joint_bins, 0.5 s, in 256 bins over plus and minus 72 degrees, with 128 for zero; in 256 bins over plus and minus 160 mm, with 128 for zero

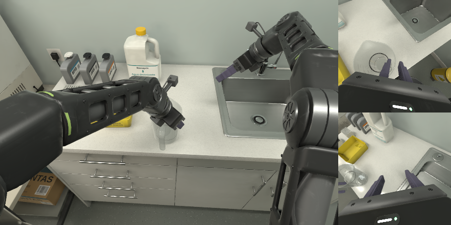R joints -27 35 -48 66 39 71 108, 669 -181 207, 36 45 -82, 78 -63 0, 70. L joints 84 -16 106 121 9 33 150, 478 0 132, 40 -30 -86, -70 -71 -8, 26. Torso joints 535. Camera 52 4 634, 68 4 -73, 5 -100 0

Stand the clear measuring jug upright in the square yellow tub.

128 128 128 128 128 128 128 162 128 128 128 128 128 128 128 0 128
